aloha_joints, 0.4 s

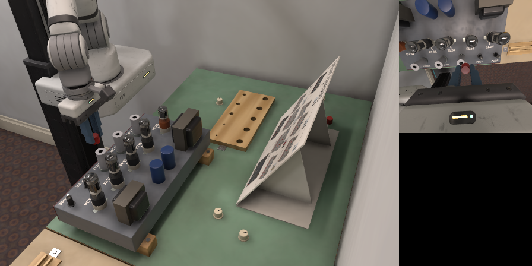R joints 53 18 116 1 46 -53, 330 -361 222, 1 0 -100, -1 -100 0, 20. Torso joints 534. Base. Camera 902 -896 795, -36 69 -62, 90 42 -6
[0.932, 0.308, 2.028, 0.010, 0.805, -0.924, 0.19, 0.534, 0.000, 0.000, 0.000]

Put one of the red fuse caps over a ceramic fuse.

[1.058, 0.500, 1.795, 0.003, 0.841, -1.045, 0.13, 0.534, 0.000, 0.000, 0.000]
